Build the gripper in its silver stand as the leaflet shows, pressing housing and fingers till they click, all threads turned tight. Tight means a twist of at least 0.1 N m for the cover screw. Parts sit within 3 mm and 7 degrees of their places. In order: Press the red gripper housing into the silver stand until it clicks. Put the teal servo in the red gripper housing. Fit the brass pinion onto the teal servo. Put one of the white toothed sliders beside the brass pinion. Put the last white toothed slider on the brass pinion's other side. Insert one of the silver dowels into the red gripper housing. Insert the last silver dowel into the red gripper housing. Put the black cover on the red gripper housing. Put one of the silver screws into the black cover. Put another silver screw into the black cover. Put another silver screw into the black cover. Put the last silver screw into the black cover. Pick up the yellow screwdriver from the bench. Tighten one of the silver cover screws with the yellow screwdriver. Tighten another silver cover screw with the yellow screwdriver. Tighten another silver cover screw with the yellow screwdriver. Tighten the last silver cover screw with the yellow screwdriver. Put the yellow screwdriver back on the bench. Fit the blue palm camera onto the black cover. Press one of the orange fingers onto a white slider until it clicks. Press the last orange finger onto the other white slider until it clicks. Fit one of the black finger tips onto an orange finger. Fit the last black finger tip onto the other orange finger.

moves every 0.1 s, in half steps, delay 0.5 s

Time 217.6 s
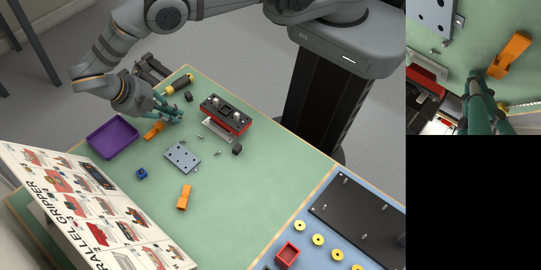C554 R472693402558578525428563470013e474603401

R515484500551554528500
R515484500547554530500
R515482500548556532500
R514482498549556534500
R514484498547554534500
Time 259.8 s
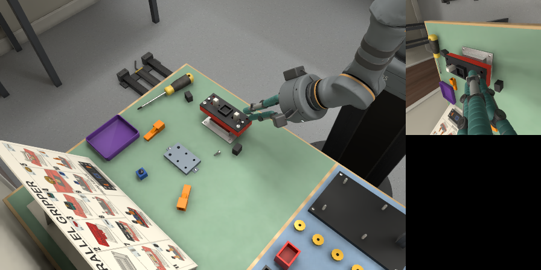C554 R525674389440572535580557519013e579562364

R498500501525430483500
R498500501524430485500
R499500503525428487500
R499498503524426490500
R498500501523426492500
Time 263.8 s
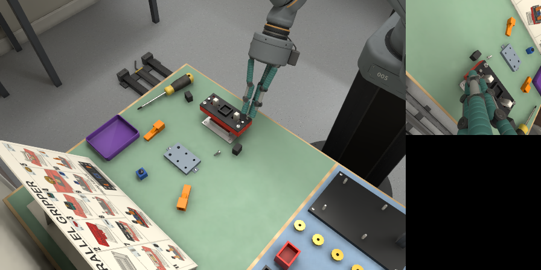C554 R524679394474581447453441434013e563568412

hold
hold
hold
R500504500
R500508500
R498508501
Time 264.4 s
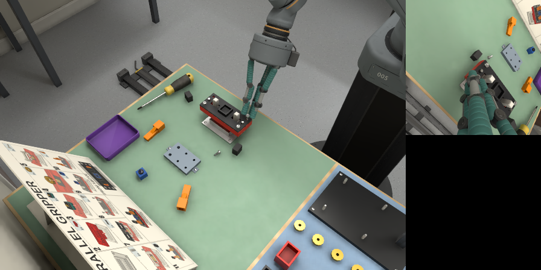C554 R525680393474581447453441434013e563568412

R498506501
R500504500
hold
hold
R500500500499500498510
R500500500499500498505
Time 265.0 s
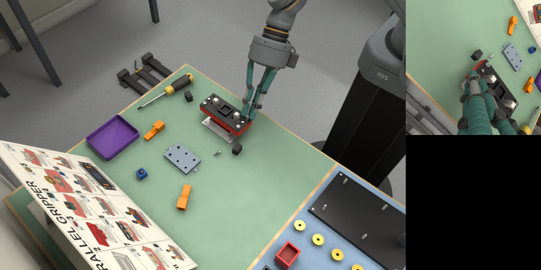C554 R524681394474581447453441434013e563569413

hold
hold
hold
hold
hold
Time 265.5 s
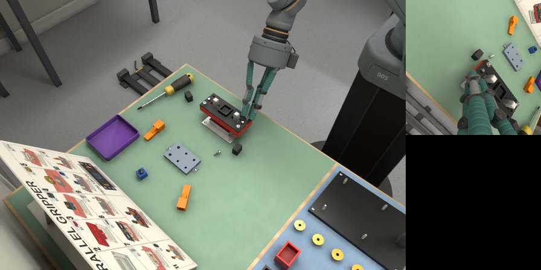C554 R524681394474581447453441434015e562570413

hold
hold
hold
R500488500
R499472498501498502500
R490452491504494505500
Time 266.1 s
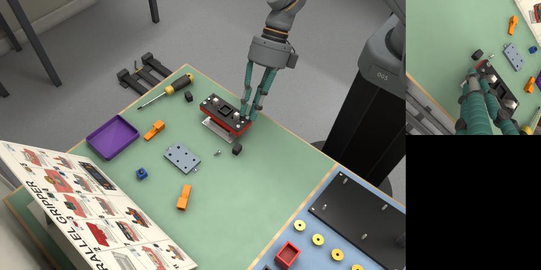C554 R524681394474581447453441434020e562570413

R482442484508484508500
R479456481518466516500
R477478482528446525500
R480490483531436528500
R480494484533434527500
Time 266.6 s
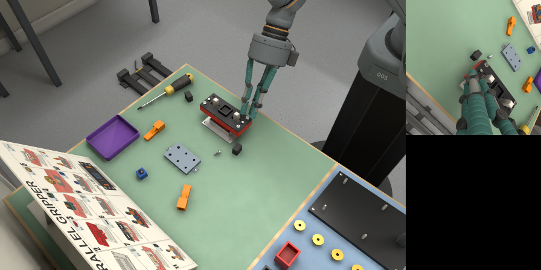C554 R524678394474581447453441434018e563568412

R483498485532434525500
R483498485530432524500e506506463
R483498485529432522500
R483500485528432521500
R483500485527430517500
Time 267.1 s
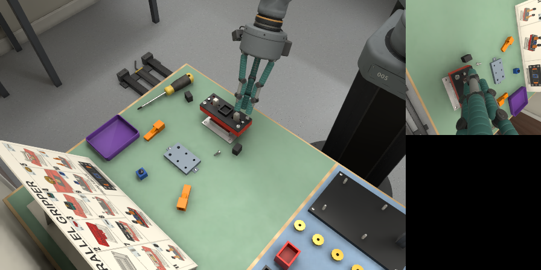C554 R519669389478586454491451413018e564560401

R481500486528430514500
R483500485528428514500
R483502485525428513500
R483504485522428510500
R484506487522426506500
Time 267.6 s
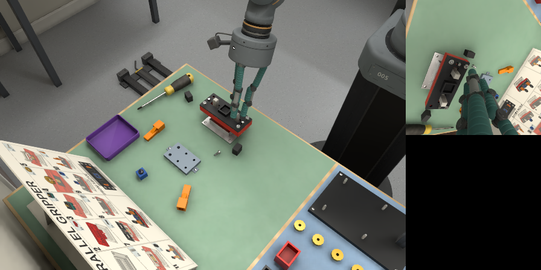C554 R515668385484593466555480419018e565561391

R484506487521426504500
R484508487521426504500
R486510487518426501500e488526472
R483516485517426499500e479530472
R480534484514434498500e474536474
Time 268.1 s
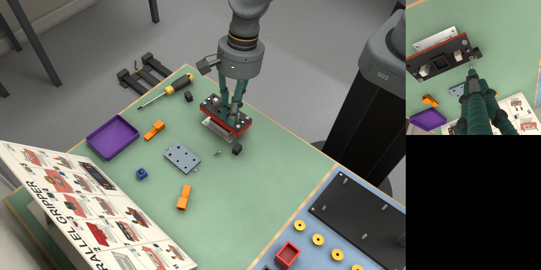C554 R510669382491598480595503470018e562563382

R477554482512448497500e468550477
R483572485506470499500
R492578492503490501500e491574495
R500564500e504570500
R502540499e509544501
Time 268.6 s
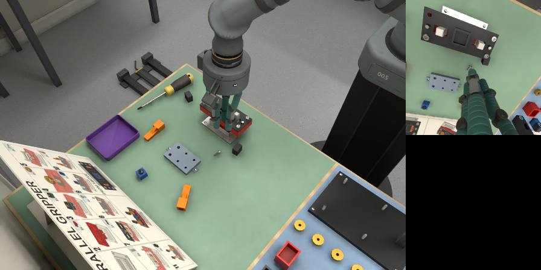C554 R505671378498600494592504540018e557568375

R500518500e509518501
hold
hold
hold
R496504491500508500500
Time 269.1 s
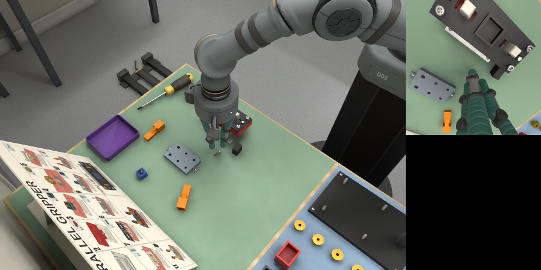C554 R502688375501600500579499562018e551585371

R492512482500514500500
R491522478500514500500
R493528483500512500500e494528492
R496524491e500530496
R498514496
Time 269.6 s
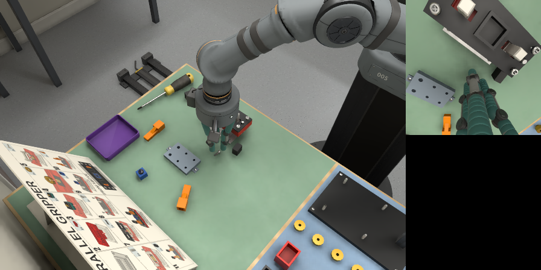C554 R502691375500600500579500561018e552587371

R500506500
R500504500
hold
R500504500500500500482
hold
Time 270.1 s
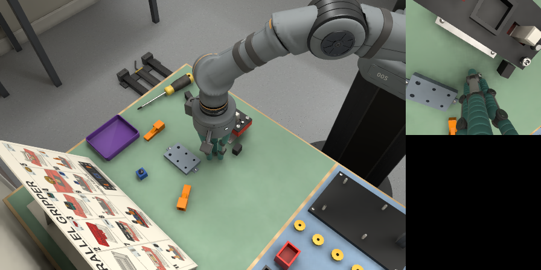C554 R500696371500600500585500553018e551592369

hold
hold
hold
hold
hold
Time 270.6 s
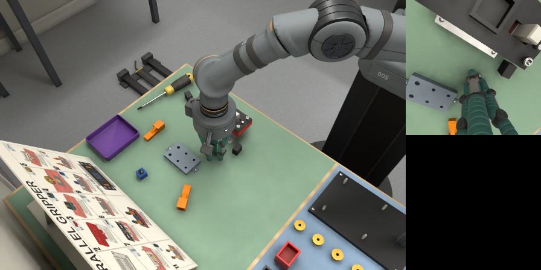C554 R500696371500600501585500553016e551593369

hold
hold
hold
hold
hold
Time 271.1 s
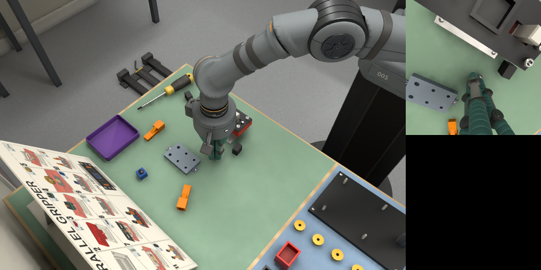C554 R500697371500600500585500553005e551593369

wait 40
R500490500
R502478499500504500500
R503476501500522500500
R505484502499544498500
R503490503499564498500
R503494501500576500500
R501494502500580500500e501498502
R503496501500580500500
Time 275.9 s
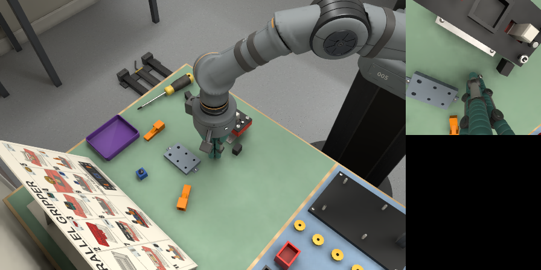C554 R500694371500600500587500550005e551591369

R503496501500580500500e504496500
R501496502502580499500
R503496501499580498500e501500502
R503496501499580498500
R503496501500580500500e504498500
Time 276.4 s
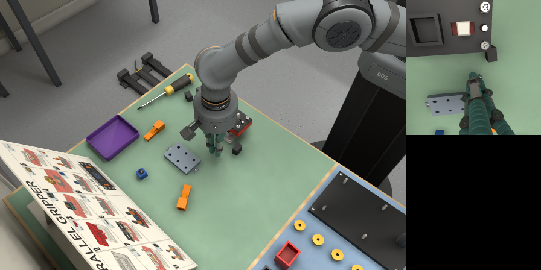C554 R501691372500600500599500489005e552588369

R501496502500580500500
R503496501499582498500
R503496501501582497500e502500499
R503498503501580497500
R504496500500580500500e509500501
